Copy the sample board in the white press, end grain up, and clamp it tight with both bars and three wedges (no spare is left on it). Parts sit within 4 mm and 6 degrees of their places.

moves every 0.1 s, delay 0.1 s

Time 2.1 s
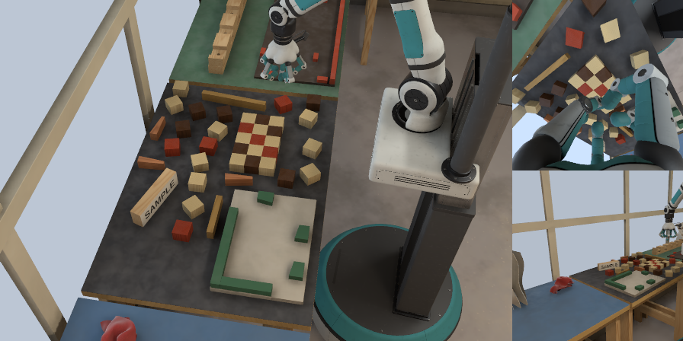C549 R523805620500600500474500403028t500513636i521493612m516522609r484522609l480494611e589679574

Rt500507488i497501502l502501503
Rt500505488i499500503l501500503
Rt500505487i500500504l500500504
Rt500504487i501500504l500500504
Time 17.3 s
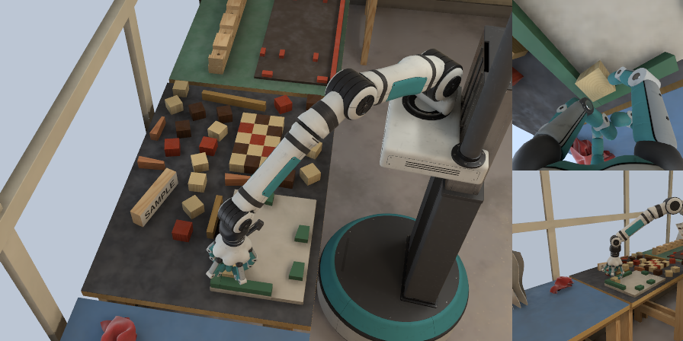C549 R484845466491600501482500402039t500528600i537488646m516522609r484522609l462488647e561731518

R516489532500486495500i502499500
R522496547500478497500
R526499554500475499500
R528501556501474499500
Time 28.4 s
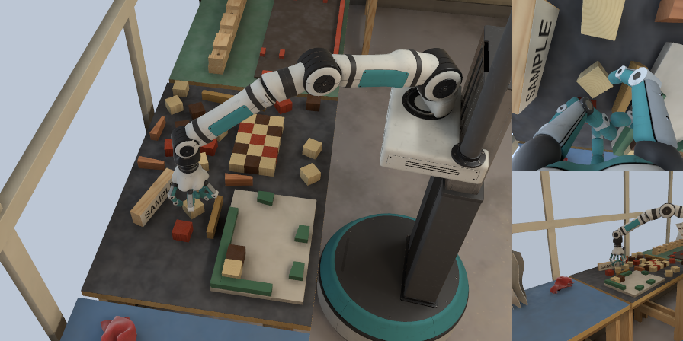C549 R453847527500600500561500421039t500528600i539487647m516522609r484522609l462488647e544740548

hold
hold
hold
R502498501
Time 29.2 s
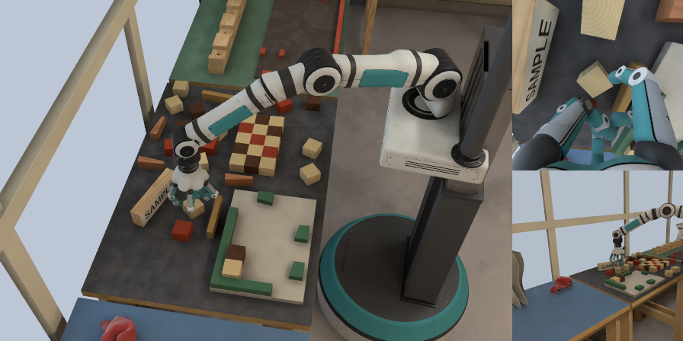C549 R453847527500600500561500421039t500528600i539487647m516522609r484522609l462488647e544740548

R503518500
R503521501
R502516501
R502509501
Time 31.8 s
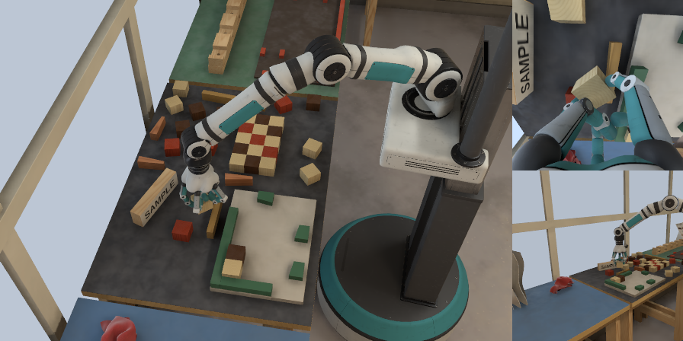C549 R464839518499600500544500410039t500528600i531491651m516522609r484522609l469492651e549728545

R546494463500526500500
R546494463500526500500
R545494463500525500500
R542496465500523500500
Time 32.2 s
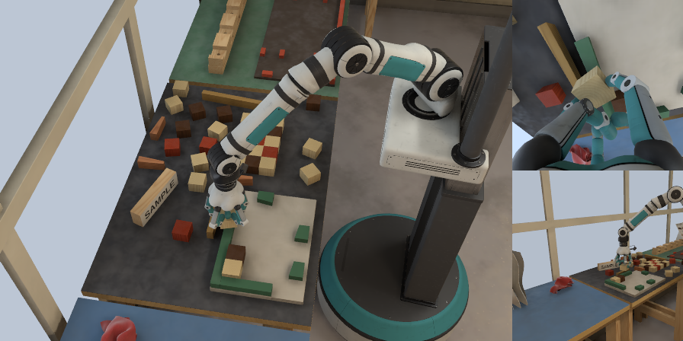C549 R483837501499600500506500400039t500528600i531491651m516522609r484522609l469492651e558715537

R531502475500517499500
R519508486500511499500
R508507495
hold
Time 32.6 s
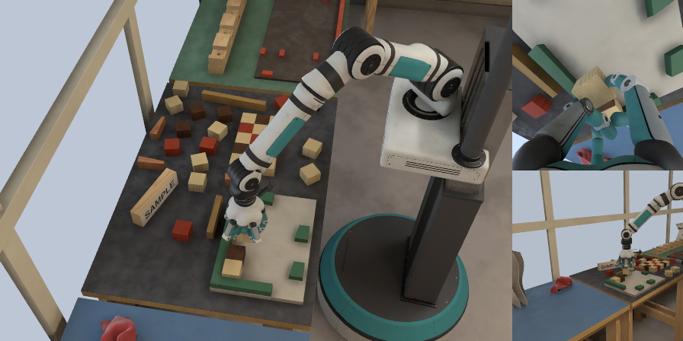C549 R495839491500600501483501401039t500528600i531491651m516522609r484522609l469492651e564712531

R501498501499500500500
hold
R501500501
R501508500500501500500
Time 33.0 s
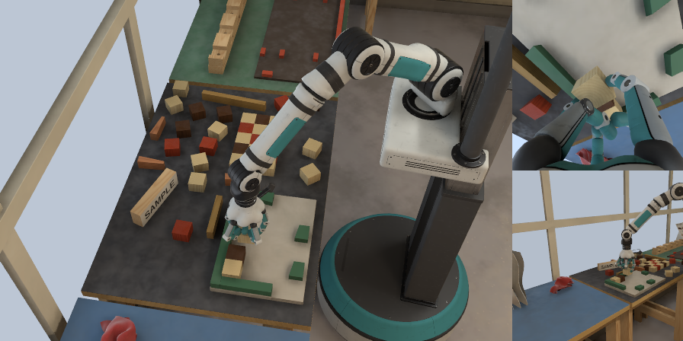C549 R495839491500600500483500401039t500528600i531491651m516522609r484522609l469492651e564712531

R501516499500502500500
R502519499
R501517498500501500500
R501513498
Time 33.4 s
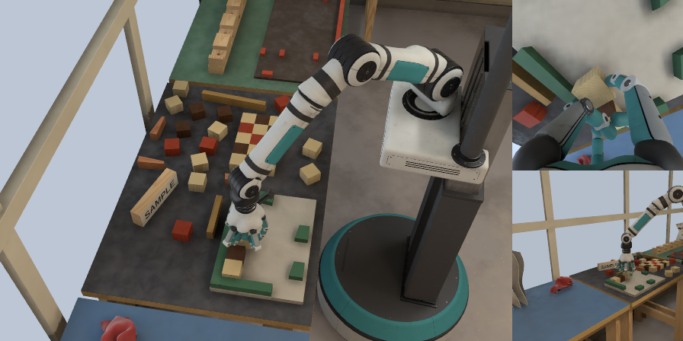C549 R495847490500600500481500402039t500528600i531491651m516522609r484522609l469492651e562716529

R501509499
R501504500
hold
hold
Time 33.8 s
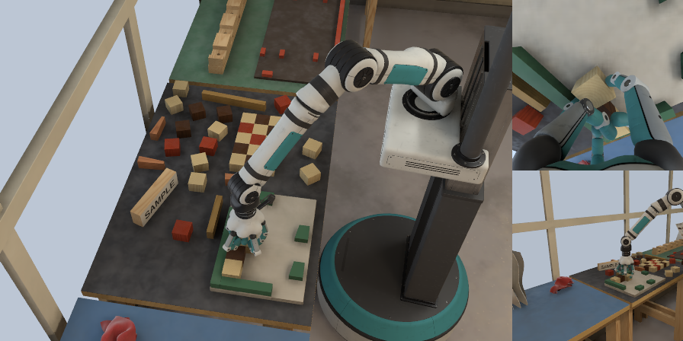C549 R494850489500600500481500402039t500528600i531491651m516522609r484522609l469492651e560719528

R502499501i505498500l492498500
Ri508497500l493498500
Rl493498500
Ri506498499l495498499
Rl496498498
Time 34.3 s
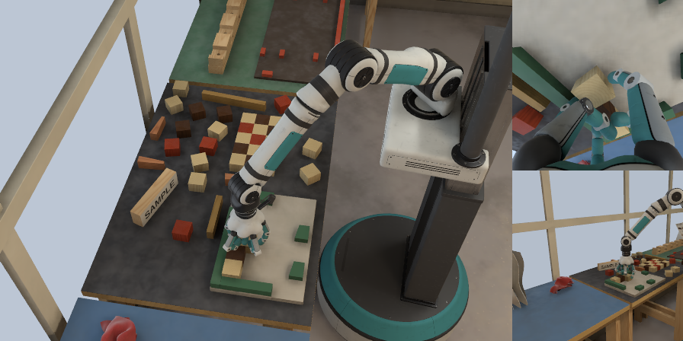C549 R495850489500600500481500402039t500528600i538488651m516522609r484522609l463490651e560719528

Ri503499498l497498498
Ri501499498l499498498
Rl501499498
Ri499500498
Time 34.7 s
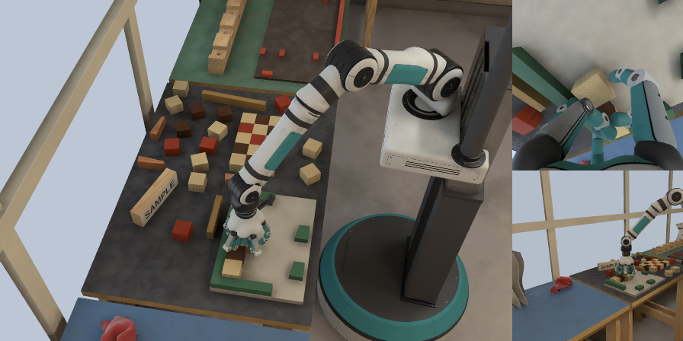C549 R495850489500600500481500402039t500528600i540487648m516522609r484522609l461487647e560719528

hold
Ri499500499
hold
R500499501500500501500
R494499501501500506500
R487498501502500511500
R484497501501500508500
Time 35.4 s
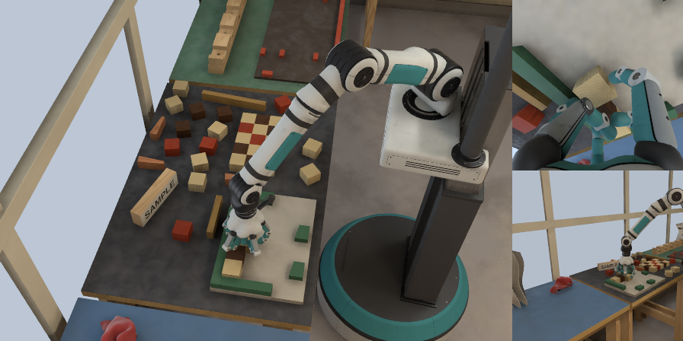C549 R493851490496600501481500402039t500528600i539487647m516522609r484522609l461487647e561719528

R484498502
R490499503i499500499
hold
R501498500
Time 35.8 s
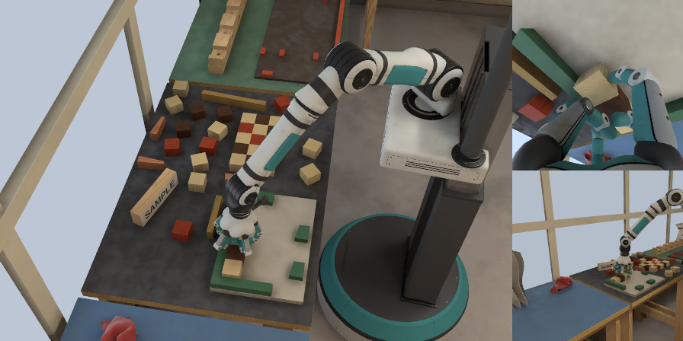C549 R487850490490599502481500402039t500528600i539487647m516522609r484522609l461487647e560720528

Ri498501500
R502497500i498501500
R505487501500500499500
R508477502499500497500i498501500
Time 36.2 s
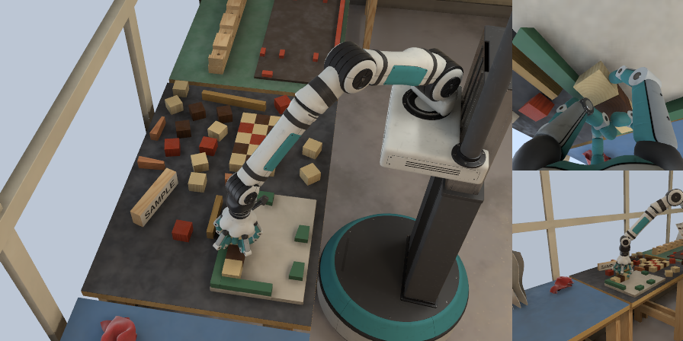C549 R487850490490599502481500402038t500528600i539487647m516522609r484522609l461487647e560720528

R505475509499500495500i499500500
R499481519499501494500i501500500
R491490536499501495500
R485497552
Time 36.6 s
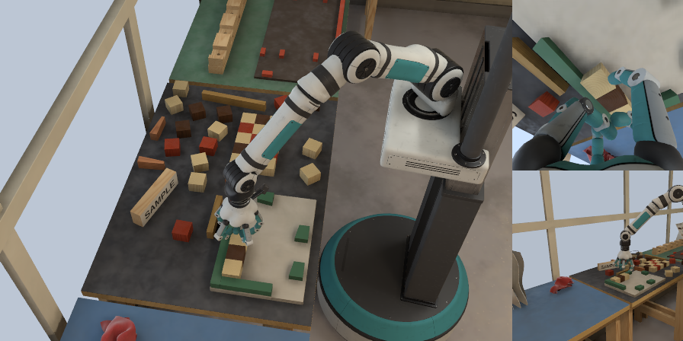C549 R488841494496600501480500402039t500528600i537488647m516522609r484522609l461487647e561714532

R483500560500501499500
R483500561
R484501561500501500500
R484501561500501500500
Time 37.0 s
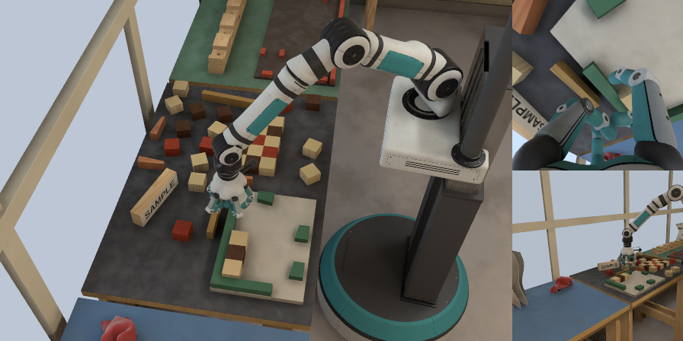C549 R481841518498600500479500402039t500528600i539488647m516522609r484522609l461487647e557713544

R483501561
R482501561501501500500
R483501561
R483501561500501500500
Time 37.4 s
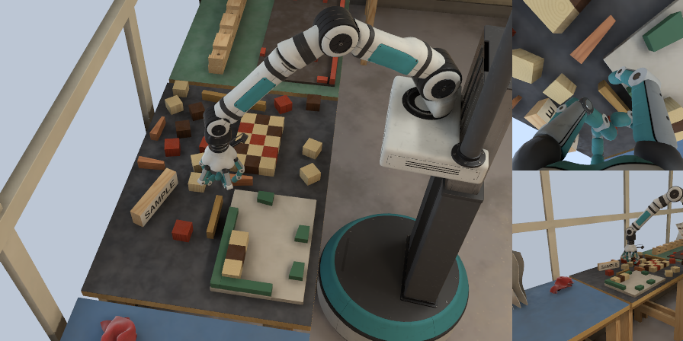C549 R473842545499600500478500402039t500528600i539488647m516522609r484522609l461487647e553715557

R483502561500502500500
R483502562
R483502560
R484502556500501500500
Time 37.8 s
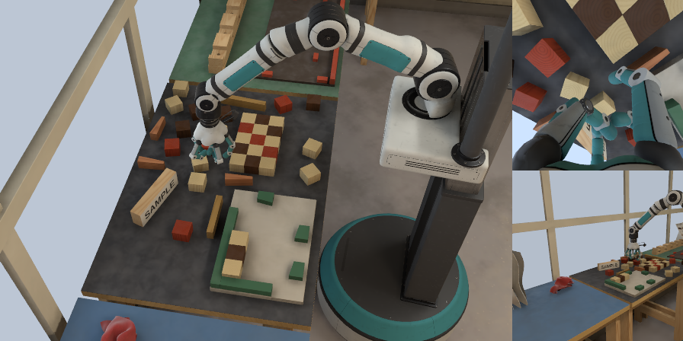C549 R466843569500600500476500403039t500528600i539488647m516522609r484522609l461487647e549720570

R489506543
R494509528
R498506513501500500500
hold
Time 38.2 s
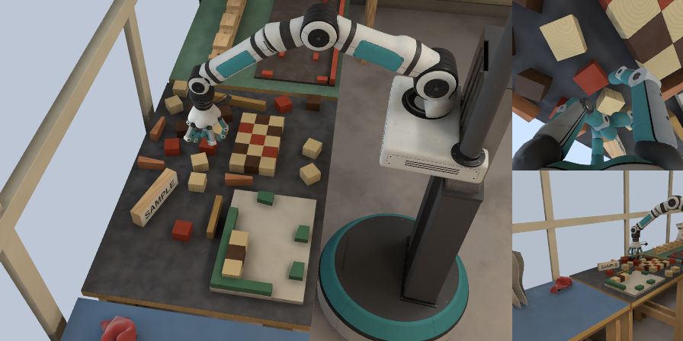C549 R460846591500600499475499403039t500528600i539488647m516522609r484522609l461487647e546728580

hold
R501499500
R501501500
R501509500
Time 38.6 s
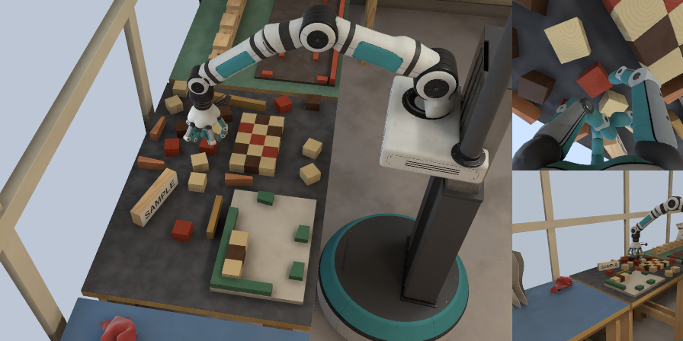C549 R460847592500600500475500403039t500528600i539488647m516522609r484522609l461487647e546729580

R501517500
R502520500
R502517500
R501509501
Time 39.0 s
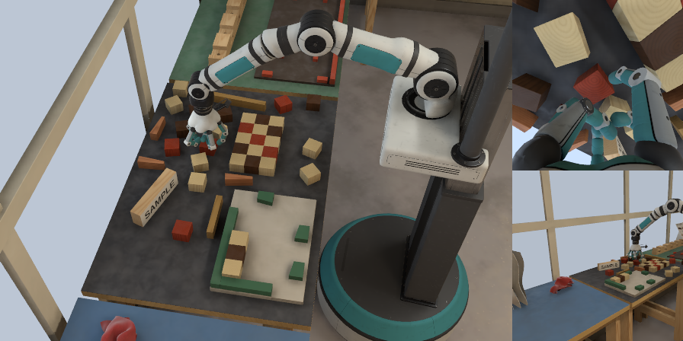C549 R460853592500600500475500403038t500528600i539488647m516522609r484522609l461487647e544734580

R501502501
hold
hold
Ri493502501l508503500
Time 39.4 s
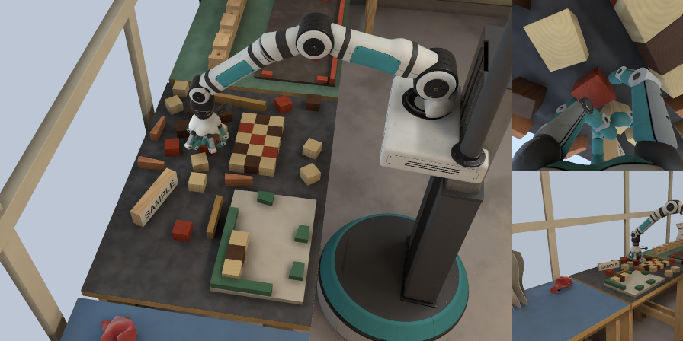C549 R460856592500600500475500403039t500528600i539488647m516522609r484522609l461487647e544735580

Ri494501501l505502501
Ri494501501l505502501
Ri494502501l506502501
Ri494502501
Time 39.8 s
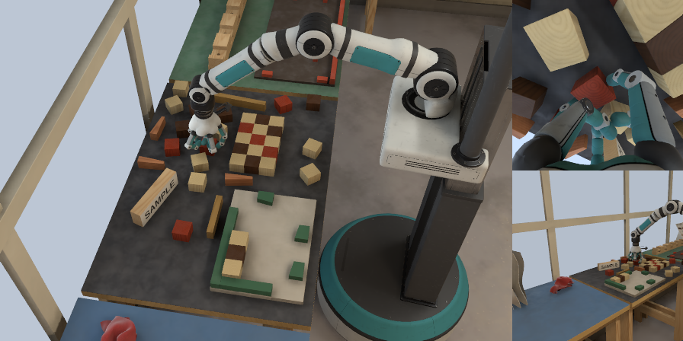C549 R460856592500600500475500403039t500528600i533489648m516522609r484522609l466489648e544735580

Rl507502500
Ri494502500l507502500
Ri493502500
Ri492502499l508501499
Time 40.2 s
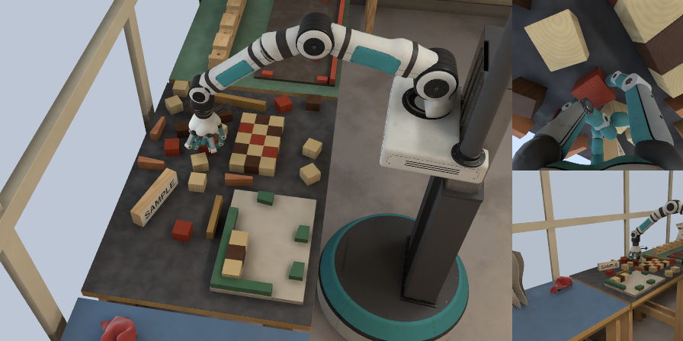C549 R460856592500600500475500403039t500528600i531490650m516522609r484522609l469490649e544735580

Rl509501498
R501500500
hold
R501498500
R501487500
R502474500
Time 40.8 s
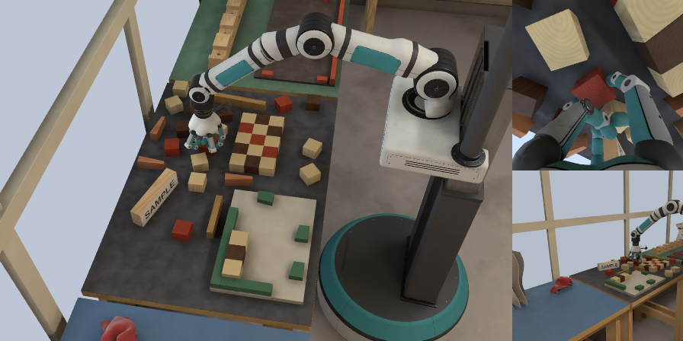C549 R460855592500600500475500403038t500528600i532491651m516522609r484522609l470491650e544735580

R502466498
R505467493
R511476477500499500500
R518486460
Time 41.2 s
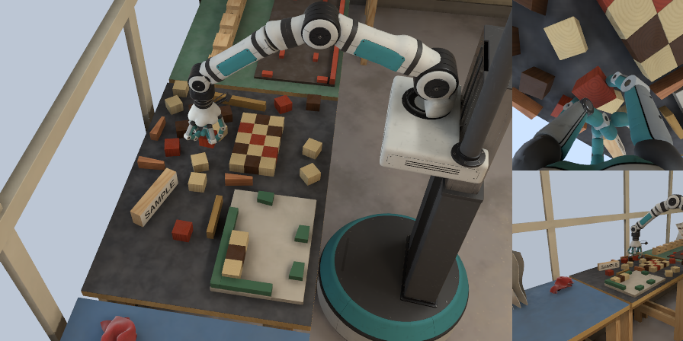C549 R461842589500600500475500403039t500528600i532491651m516522609r484522609l470491650e547726579

R523492450500499500500
R524494447500498500500
R524496445
R525496445499499499500
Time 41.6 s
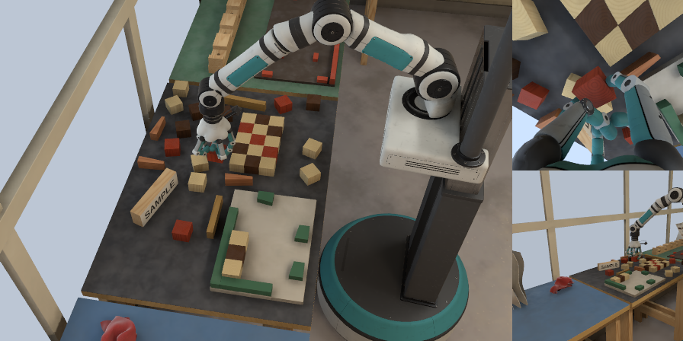C549 R470839567499600501478500402038t500528600i532491651m516522609r484522609l470491650e551715569

R525496445499498499500
R525496446
R525496445500499500500
R525496445500498500500
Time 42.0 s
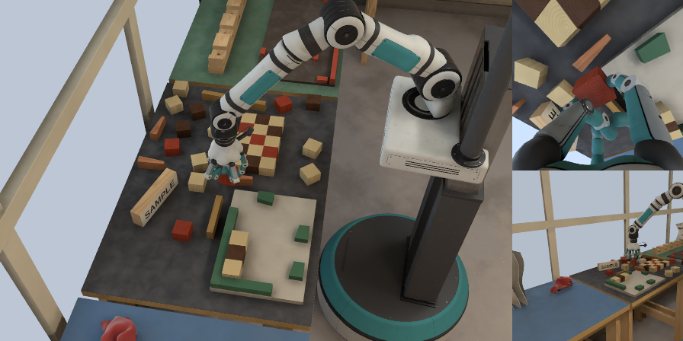C549 R481838542500600500480500402039t500528600i532491651m516522609r484522609l470491650e556709557

R525496445
R524496446499499500500
R524496447499499500500
R522498450499498499500
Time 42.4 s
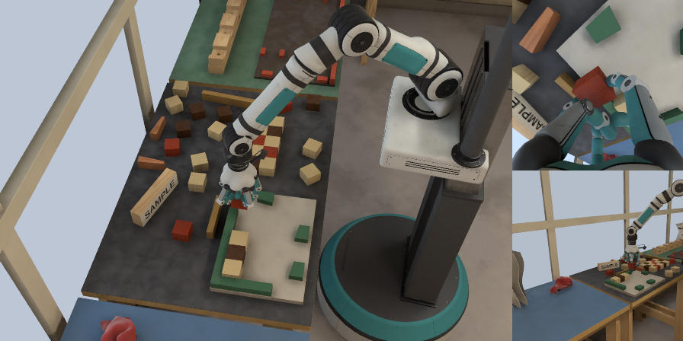C549 R490837517500600500482500402038t500528600i532491651m516522609r484522609l470491650e562706545

R517504463
R511509479
R505506492
R502501498
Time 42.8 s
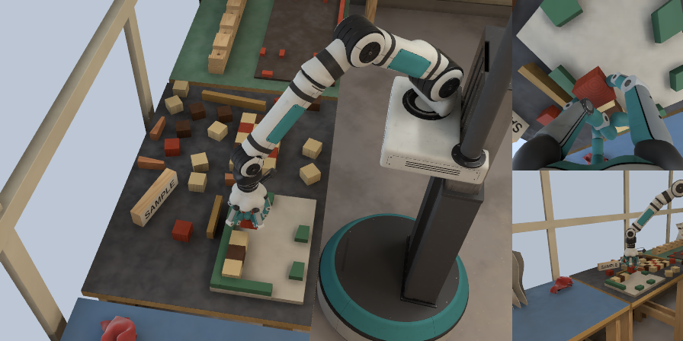C549 R496839503501600500483500401039t500528600i532491651m516522609r484522609l470491650e564707537

hold
hold
R501508501
R502517502500499500500
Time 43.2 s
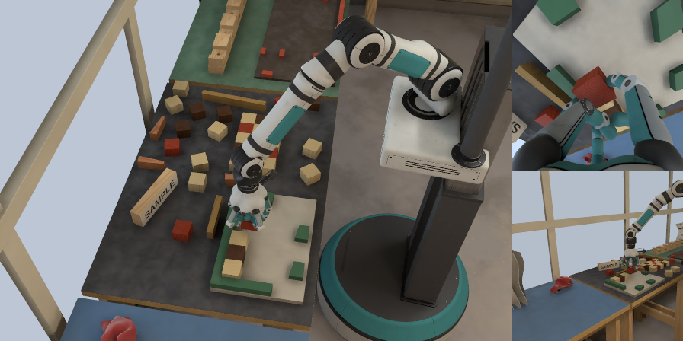C549 R497840503500600500483500401038t500528600i532491651m516522609r484522609l470491650e564707536

R502520501
R501517500
R501513499
R501509499
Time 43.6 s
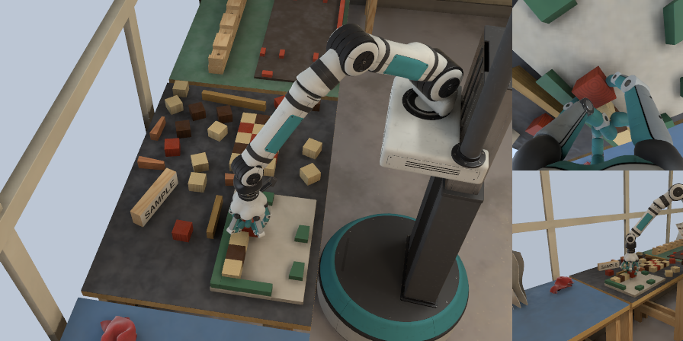C549 R497849503501600500484500401039t500528600i532491651m516522609r484522609l470491650e561712535

R501504499
R501500500
hold
hold
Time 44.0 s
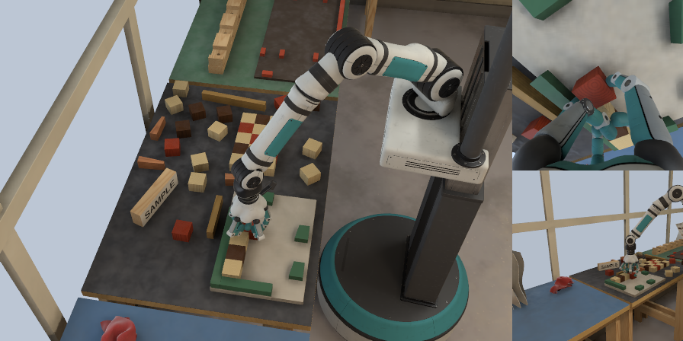C549 R497851502501600500484500401038t500528600i532491651m516522609r484522609l470491650e560714534

Ri507498500l492498500
Ri508497500l493498500
Rl494498499
Ri504498499l495498499
Ri503498498l496498498
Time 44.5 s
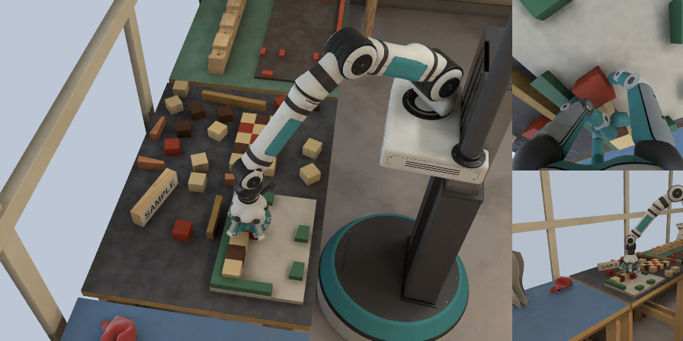C549 R497851502501600500484500401039t500528600i537489651m516522609r484522609l465489650e560714534

Rl497499498
Ri501499498l499500498
Ri499500498
Rl500500499
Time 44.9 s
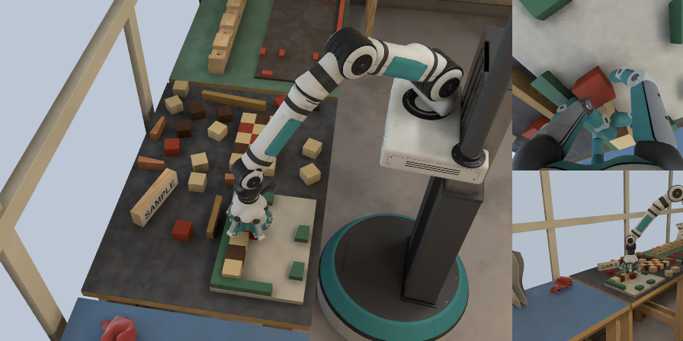C549 R497851502501600500484500401039t500528600i540487649m516522609r484522609l461488648e560714534

Ri499500499
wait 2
R495498501501500507500
R489497500502500512500
R485496500501500509500
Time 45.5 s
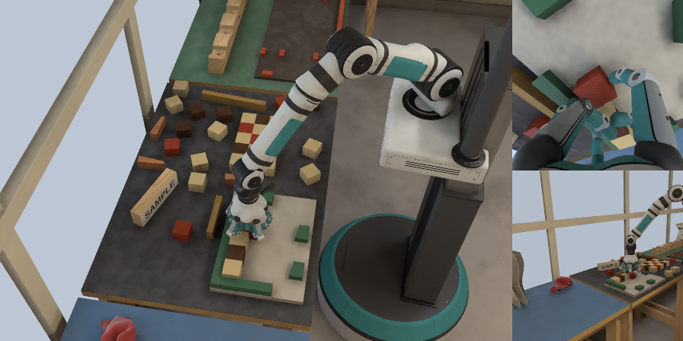C549 R495851502497600501484500401039t500528600i539488647m516522609r484522609l461488647e561714534

R484498502i500500499
R489499503i499500499
hold
hold
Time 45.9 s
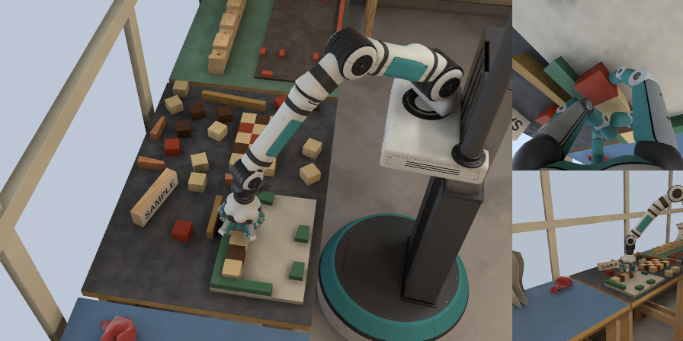C549 R489850503489599502484500401039t500528600i539487647m516522609r484522609l461488647e560714534

hold
R506487500500500499500
R510476502500500497500
R512474508499504495500
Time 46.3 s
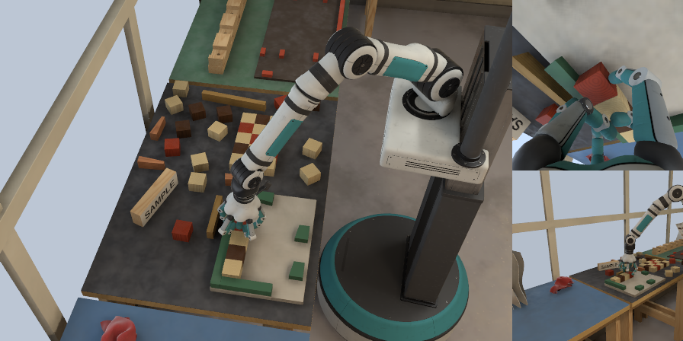C549 R490848502490599502484500401039t500528600i539487646m516522609r484522609l461488647e561713534

R514481517498510494500
R521490532498520495500
R528497547499528497500
R532500553499532499500
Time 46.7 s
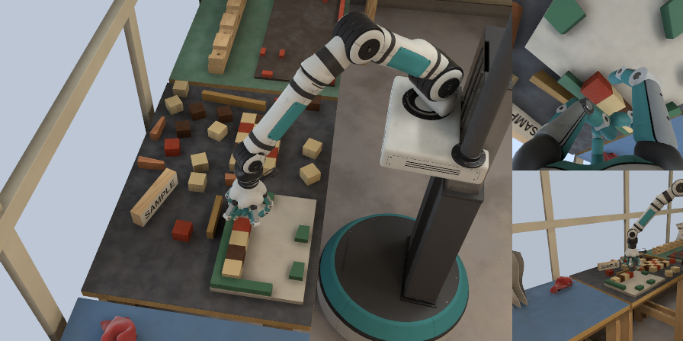C549 R495840508496600500473499404039t500528600i539487646m516522609r484522609l461488647e564705540

R534501554499533500500
R534501555500533499500
R534502555500533499500
R533502554500533499500
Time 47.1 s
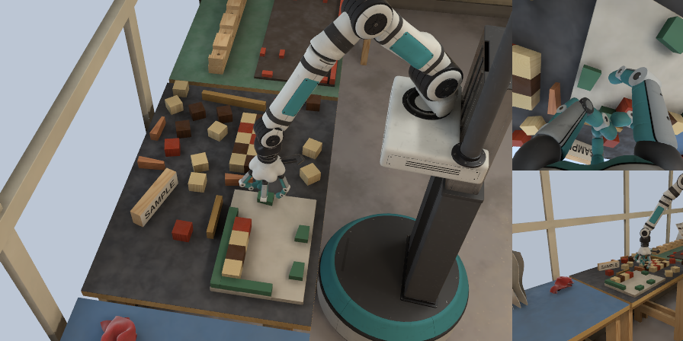C549 R509841530498600500431498427039t500528600i539487646m516522609r484522609l461488647e570695551

R533502554500533499500
R534501555500533500500
R534502555500533500500
R534502554500533499500
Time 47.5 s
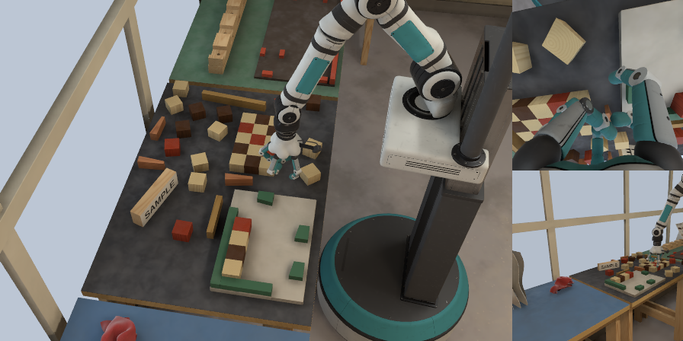C549 R526842557499600499403499477039t500528600i539487646m516522609r484522609l461488647e575689563

R533502554501533499500
R533502554501532499500
R531503550501530499500
R523507538501523500500
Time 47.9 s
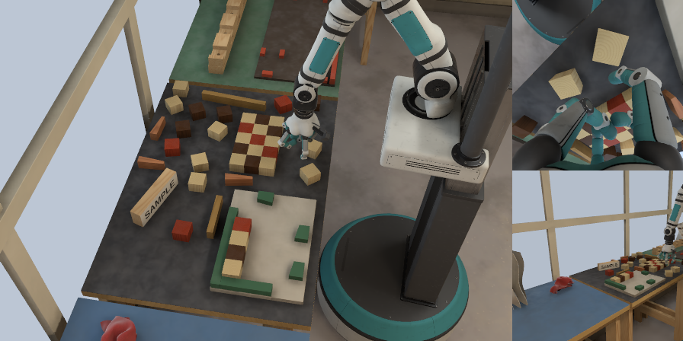C549 R540843581500600499404500527038t500528600i539487646m516522609r484522609l461488647e579686575

R515510524501514500500
R508507512501507500500
hold
hold
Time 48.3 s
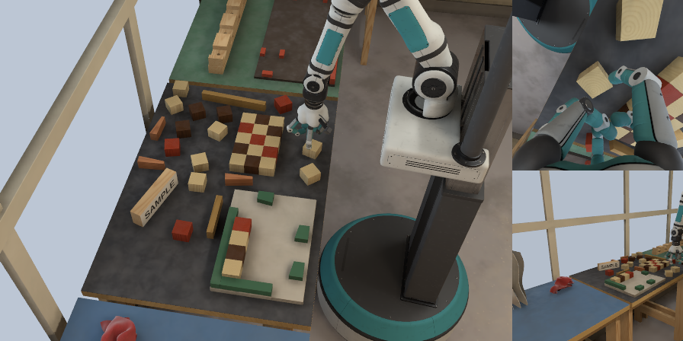C549 R548847592500600500413500550039t500528600i539487646m516522609r484522609l461488647e579687583

R500499500500499500500
hold
hold
hold
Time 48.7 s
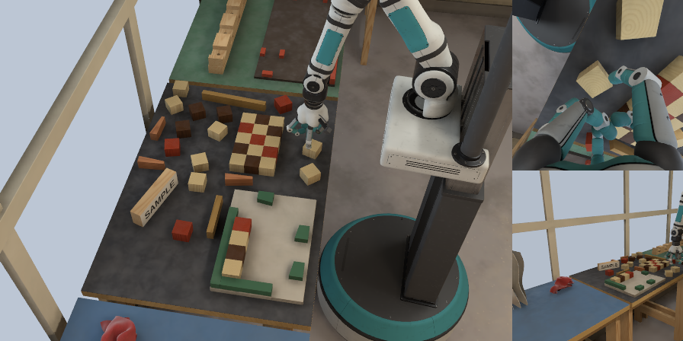C549 R547847592500600500413500549039t500528600i539487646m516522609r484522609l461488647e579687583

hold
hold
R501500500
hold
hold
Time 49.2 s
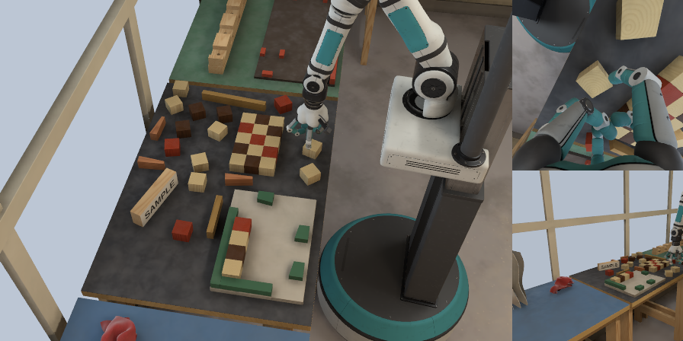C549 R547847592500600500413500549038t500528600i539487646m516522609r484522609l461488647e579688583

hold
R501509501
R501518501
R501520500
R501517500500501500500
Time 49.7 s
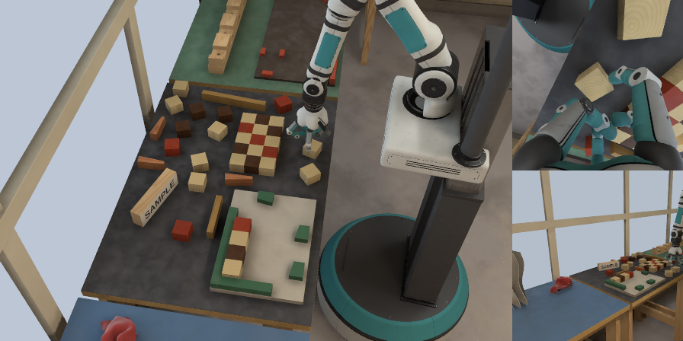C549 R547851593500600500413500549039t500528600i539487646m516522609r484522609l461488647e575691584

R501509500
hold
R502499501
hold
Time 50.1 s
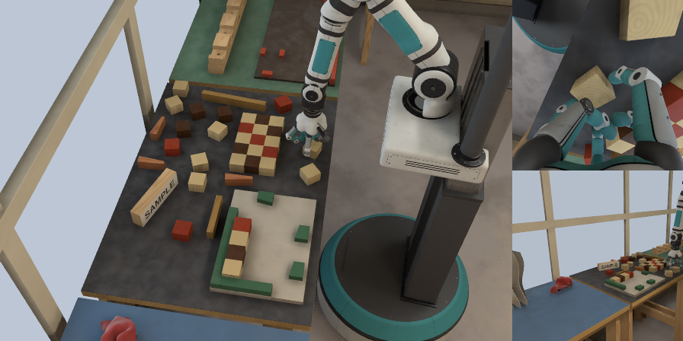C549 R547856592500600500413500550039t500528600i539487646m516522609r484522609l461488647e571694585

hold
hold
Ri495502502l506501502
hold
